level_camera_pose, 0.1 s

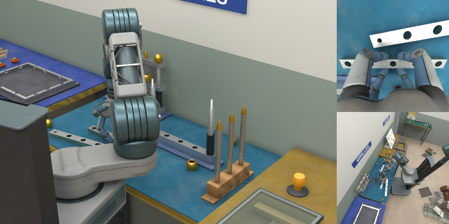R -174 890 1553, 0 100 0, -11 0 99, 39, tips 0 -29 157, 29 0 157, 0 29 157, -29 0 157. Base. Camera 1709, 0 45 89, 100 1 0
R456723638500600500489500599039t500500500i500500500m500500500r500500500 B500500500

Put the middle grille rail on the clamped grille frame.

R456722638500600500489500599023t500519490i473500486m500471485r529500484
